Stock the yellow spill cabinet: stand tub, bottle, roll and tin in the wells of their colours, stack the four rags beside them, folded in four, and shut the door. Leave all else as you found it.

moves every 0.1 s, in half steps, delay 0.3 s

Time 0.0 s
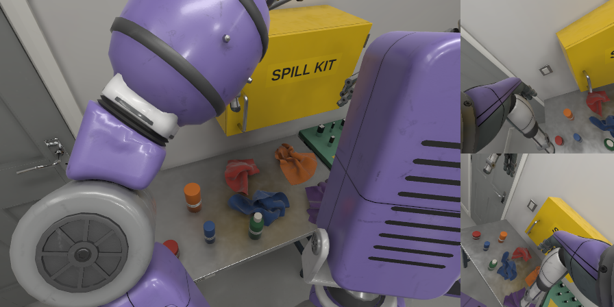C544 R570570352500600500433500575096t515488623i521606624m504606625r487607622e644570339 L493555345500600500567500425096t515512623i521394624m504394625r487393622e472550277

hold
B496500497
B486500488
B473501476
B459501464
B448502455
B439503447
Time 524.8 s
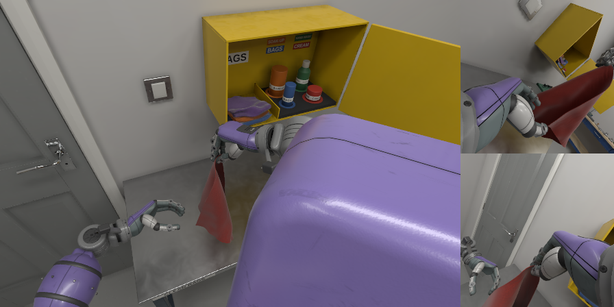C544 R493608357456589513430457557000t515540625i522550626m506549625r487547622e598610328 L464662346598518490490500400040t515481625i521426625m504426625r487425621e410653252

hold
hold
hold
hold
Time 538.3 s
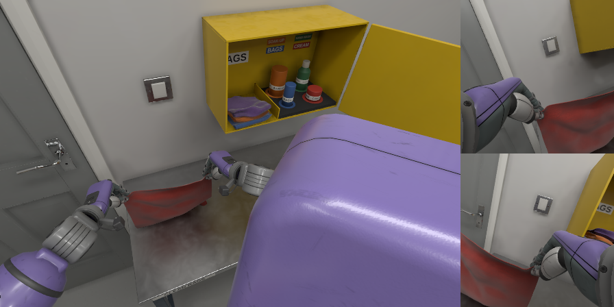C544 R485648375455587521465461585000t514540624i522550626m506549625r487547622e588631329 L427647351518587547535539415000t517456624i522444627m504453625r487453621e394626240

R516534460489500495500 L516534460489500495500e496496476
R515532461489500495500 L515534461489500495500e497494478
R515534461489500495500 L516532463491500497500
R517534464492500496500 L517534464491500497500
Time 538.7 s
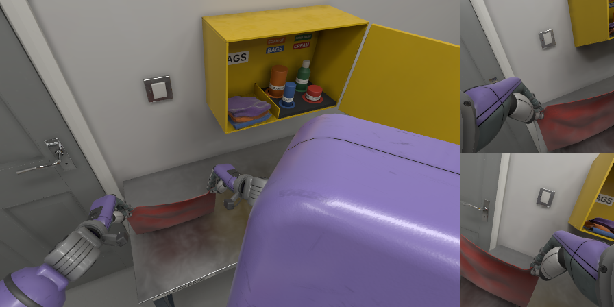C544 R489654365457589515464468588000t514540624i522550626m506549625r487547622e593633326 L431654341520589541536532412000t517456624i522444627m504453625r487453621e393627234

R515534466491500497500 L514534467491500497500
R514532467491500497500 L514532467492500496500
R513532469492500496500 L513532469492500496500
R512534471492500496500 L512532471492502496500
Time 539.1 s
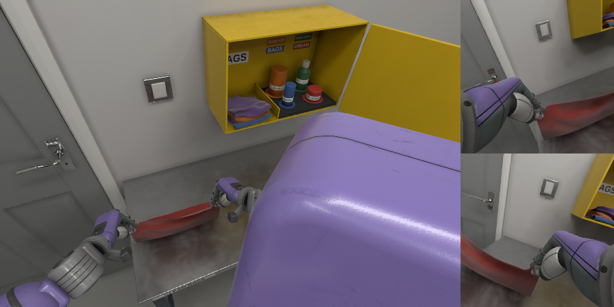C544 R492661357459591509463475590000t514540624i522550626m506549625r487547622e596635324 L434661333522591535537525411000t517455624i522444627m504453625r487453621e392627230

R512534471492500496500 L512534471492502498500
R513534472493500497500e512502492 L513534472493500497500
R513532472493500497500 L513534472493500497500
R511530473493500497500 L511532473493500497500
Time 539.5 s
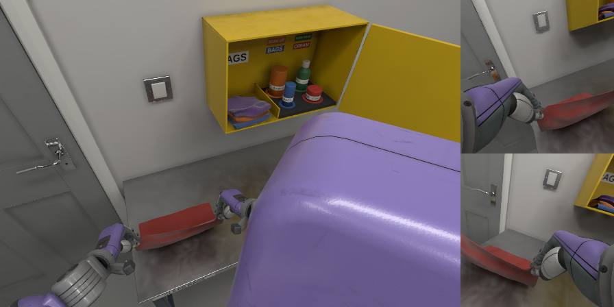C544 R494667352461592504463480591000t514540624i522550626m506549625r487547622e598636322 L436667328525592530538520409000t517455624i522444627m504453625r487453621e392627227

R506518484 L508518483494500499500
R503508493497500499500 L503508493
hold
hold
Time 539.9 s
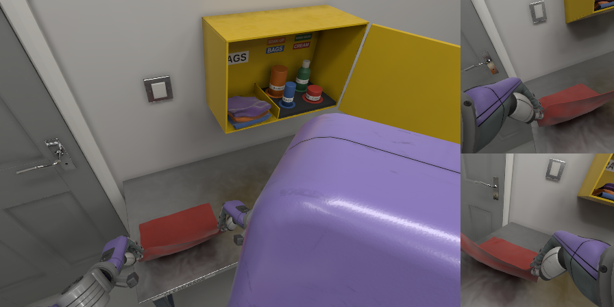C544 R497675345463593500463486592000t514540624i522550626m506549625r487547622e600637320 L439674321526593525538514408000t517455624i522444627m504453625r487453621e393629224

hold
hold
hold
hold
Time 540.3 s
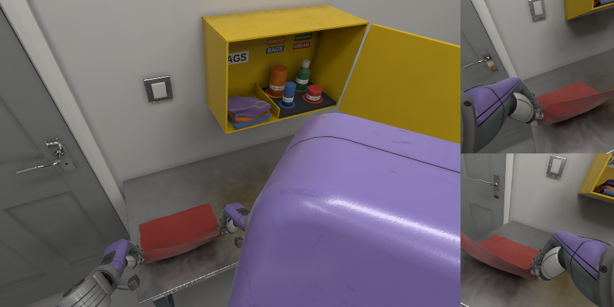C544 R497675345463593499463486592000t514540624i522550626m506549625r487547622e600637320 L439675321526593525538514408000t517455624i522444627m504453625r487453621e393629224

R494502516496500498500 L494500516496500498500
R488502529492500496500 L490500531491500497500
R485502539488500493500 L486502541488500496500
R486502541488500493500 L486502541488500496500e503498544
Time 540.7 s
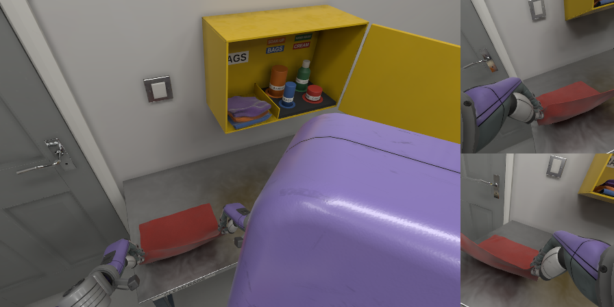C544 R497675345464593499462486592000t514540624i522550626m506549625r487547622e600637320 L439675321527593524538513408000t517455624i522444627m504453625r487453621e393629225

R486502541488500493500 L484504540489500498500e503496544
R487504538489500495500 L484504540489500498500
R487508538488500493500 L485508539488500496500
R486508536488500493500 L485508539488500496500
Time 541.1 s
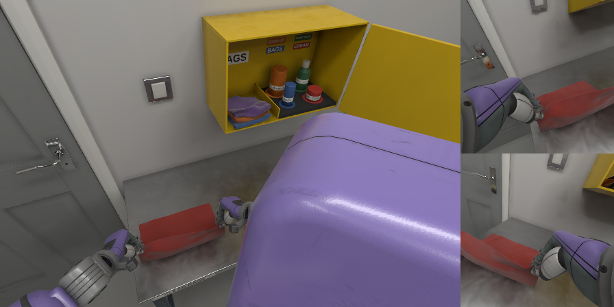C544 R495676352467594492462495592000t515540624i522550626m506549625r487547622e594636324 L437675329529594517538505408000t517455624i522444627m504453625r487453621e393629233

R484510537488500493500 L485512539486500497500
R484514537488500493500 L484514537486500497500
R486516536490500492500 L485516534489500498500
R486516533490500492500e467492515 L485516534489498498500
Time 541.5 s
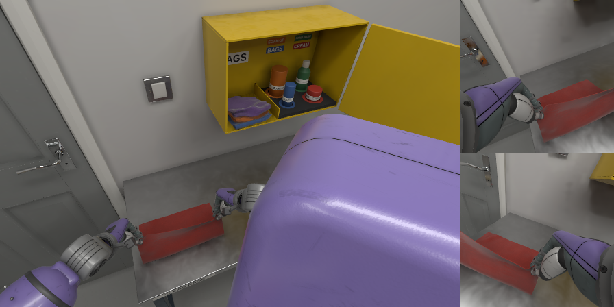C544 R492677360472594483462505592000t515540624i522550626m506549625r487547622e588636328 L434677337532595508538496408000t517455624i522444627m504453625r487453621e395630242

R486518533491500494500 L486520533488500496500
R486520533489500495500 L486520533488500496500
R487524531488500493500 L488524532487500499500
R487524531490500492500 L487524531487500499500
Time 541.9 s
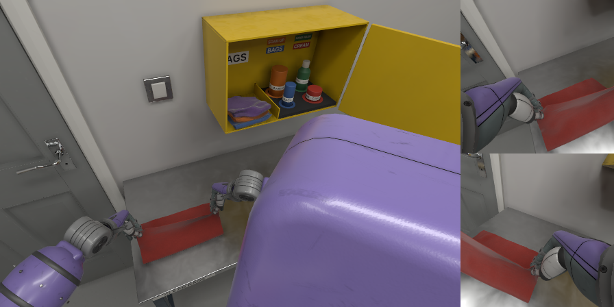C544 R489680367476594476462514591000t515540624i522550626m506549625r487547622e581635331 L431680343534594500538486408000t517455624i522444627m504453625r487453621e398631251

R486526529490500492500 L488526529487500499500
R487526528490500492500 L487526531487500499500
R489526527492500491500 L490528528487500499500
R490528524493500493500 L491528526490500499500
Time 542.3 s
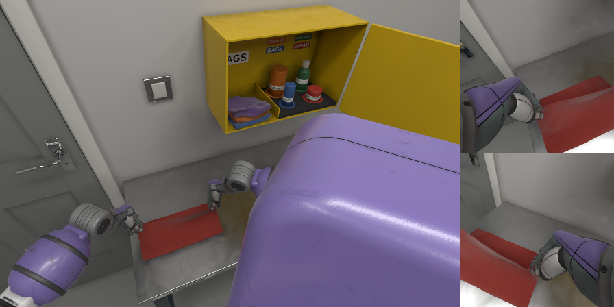C544 R486685373481593469463523590000t515541624i522550626m506549625r487547622e572636333 L428685350536593491537477410000t517455624i522444627m504453625r487453621e402632259

R490528521493498493500 L491528523491502501500
R492528520493498493500 L490528521491502501500
R492526520496500493500 L492528520491500501500
R492526517496500493500 L493526519493500500500
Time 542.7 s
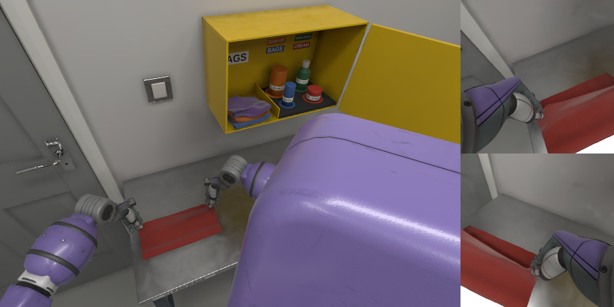C544 R484691378486592462464531588000t515541624i522550626m506549625r487547622e563636334 L426691355536592483536469412000t517455624i522444627m504453625r487453621e408633268

R495516511 L496516512496500501500
hold
hold
hold
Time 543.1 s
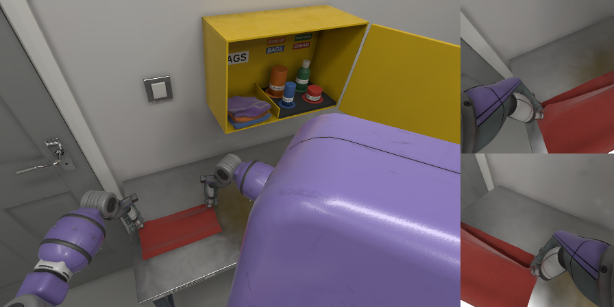C544 R483696381491590458464536586000t515541624i522550626m506549625r487547622e555637334 L425696359536590477536464414000t517455624i522444627m504453625r487453621e414634274

hold
hold
hold
hold
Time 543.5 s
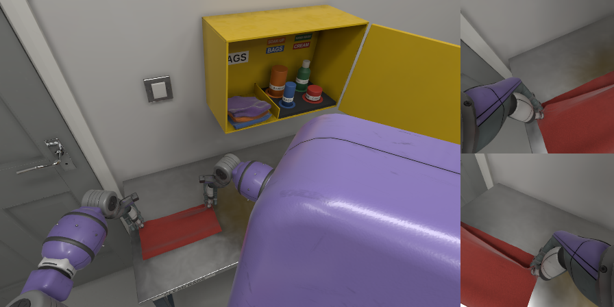C544 R483696381491591459465536586000t515541624i522550626m506549625r487547622e556637334 L425696359536591477536464414000t517455624i522444627m504453625r487453621e414634274

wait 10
R497504507499500498500 L496506505497500499500
R495508511498498497500 L495510511496502501500
R495512513497498495500 L495512513494502502500
R493510512497500495500 L496510512496500501500
R497506507 L497506507497500499500
hold
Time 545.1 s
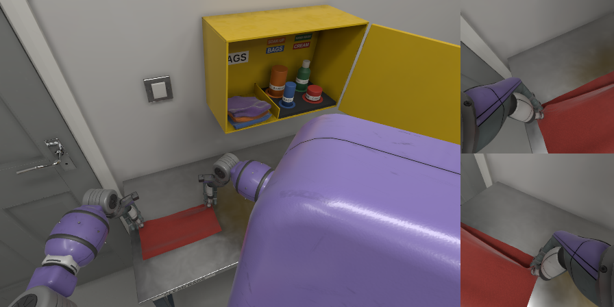C544 R482698383493590457464538586000t515541624i522550626m506549625r487547622e552636334 L424698360535590474535462414000t517455624i522444627m504453625r487453621e417634277

R500502500
hold
hold
hold
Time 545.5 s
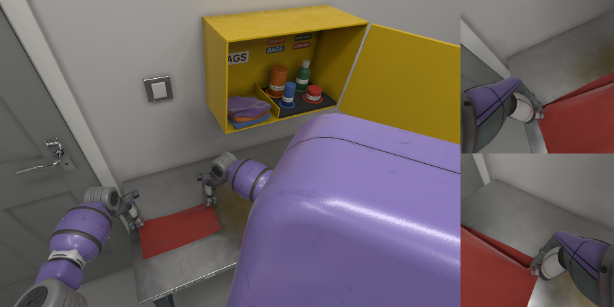C544 R482698384494590457465539585000t515541624i522550626m506549625r487547622e549636334 L424698361536590473535461415000t517455624i522444627m504453625r487453621e419634279

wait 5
Rt506537479i496476487m499489493r500501500 Lt503464479i497527487m501510493r500499500
Rt503522489i498488494m499498497r500507500 Lt501480489i498515493m500500497r500493501
Rt501499498i499507499m498510500r499518502 Lt498505498i499498498m500487501r499486501
Rt500487500i499515499m497516500r500518500 Lt498517500i500488500m500484501r500485501
Rt501485501i499516500m498515500 Lt497520501i500490499m500485500r501490499
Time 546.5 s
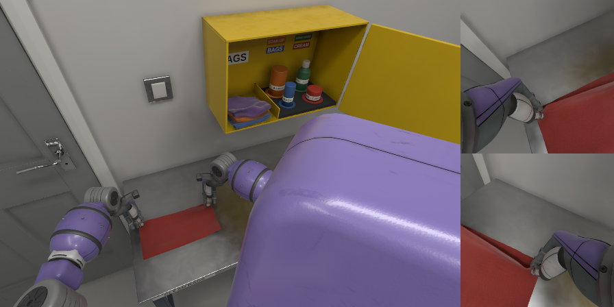C544 R482698384494590457465539585000t515541624i522550626m507550625r487548622e549636334 L423698361535590473535461415000t517455624i522444627m504453625r487452621e419634279

Ri500512500 Lm500489499r501492499
Rt500495500i500504500m500503500 Lt500506501i500498499m500495500
Rt500499500i500499500 Lt501500500
Rm500499500 Li500501500
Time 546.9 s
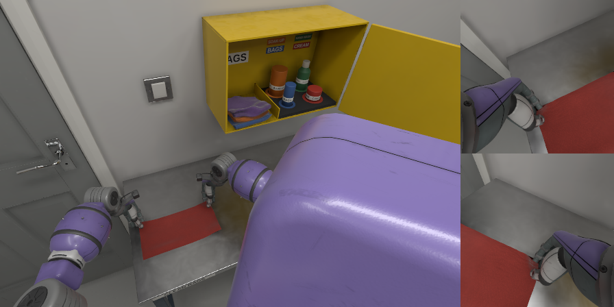C544 R482698384494590457465539585021t515529624i521566625m504566625r487566622e549636334 L423699361535590473535461415021t515471624i521434626m504436625r487437622e419634279

Lt500499500m500501500
hold
hold
R502494506501500502500 L495494503501500502500
R502488511504500502500 L490488507504500502500
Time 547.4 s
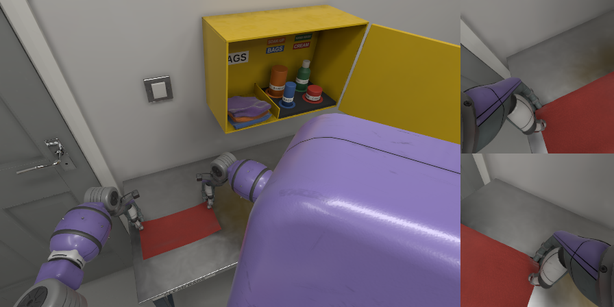C544 R482698384494590457465539585025t515527624i521566625m504566625r487567622e549636334 L423698361535590473535461415025t515473625i521434625m504434625r488433621e419634279

R502482513507500503500 L487482506507500503500
R502482511508500504500 L484482501509500503500
R503478505511500505500 L482478495509500503500
R503474498512500504500 L482474491511500505500e466488467
R502468489515500504500 L477468484514500507500e457486457
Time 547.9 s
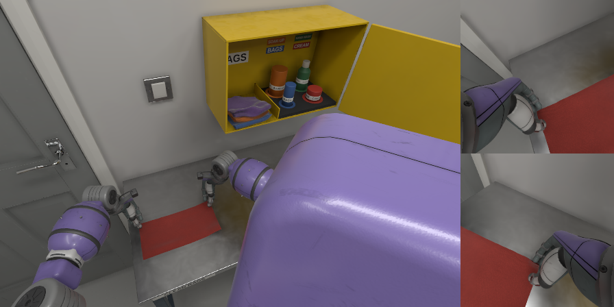C544 R482696386492591459465536587025t515527624i521566625m504566625r487567622e551635334 L422696362534591476536464414025t515473625i521434625m504434625r488433621e417633278

R503464483516500506500 L476464478517500508500
R503462479517500508500e554490502 L475462473519500507500
R503464479516498509500 L476462475518500505500
R502474484512500507500 L483476482512500504500
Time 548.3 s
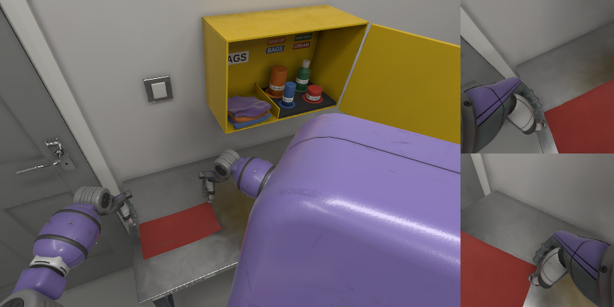C544 R482690386489594468464526590025t515527624i521566625m504566625r487567622e559635335 L417690360530594485537474411025t515473625i521434625m504434625r488433621e408631269

R501490494504500502500 L494490492
hold
hold
hold
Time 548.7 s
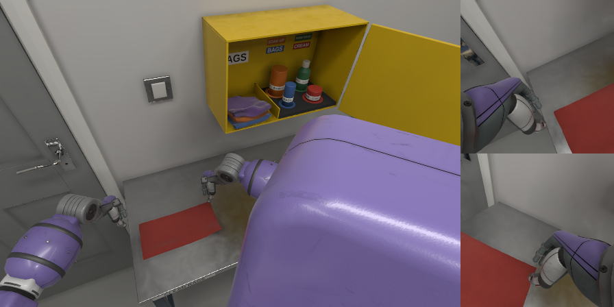C544 R483684382485596478463515592025t515527624i521566625m504566625r487567622e566634335 L413684356526596495538485409025t515473625i521434625m504434625r488433621e403630261

hold
R484504487504486499500t500494500i500506500m500506500r500506500 L499498496503500501500t500505500i500495500m500495500r500495500
R469510475509472499500t500489500i500512500m500512500r500511500 L498498489506500501500t500511500i500489500m500489500r500489500
R460514466512466499500t500484500i500517500m500516500r500516500 L496498483507500500500t500515500i500485500m500485500r500487500
